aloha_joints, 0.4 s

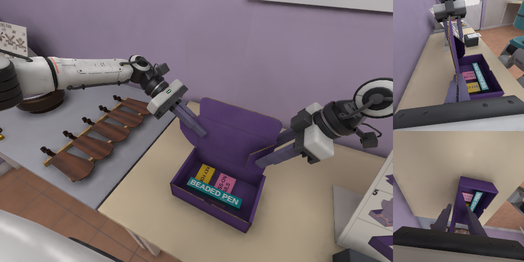R joints 102 34 -111 96 -62 49 -37, 487 -30 171, 2 50 -86, -100 5 0, 44. L joints 88 48 -106 72 -27 67 85, 515 154 169, -10 -81 -57, -99 12 0, 3. Torso joints 376. Base. Camera 145 30 567, 65 25 -71, 36 -93 0
[1.532, 0.845, -1.851, 1.265, -0.478, 1.162, 1.478, 0.02, 1.786, 0.589, -1.943, 1.669, -1.090, 0.861, -0.648, 0.34, 0.376, 0.000, 0.000, 0.000]

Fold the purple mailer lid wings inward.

[1.532, 0.844, -1.851, 1.265, -0.478, 1.168, 1.475, 0.00, 1.783, 0.588, -1.940, 1.662, -1.085, 0.867, -0.656, 0.00, 0.376, 0.000, 0.000, 0.000]
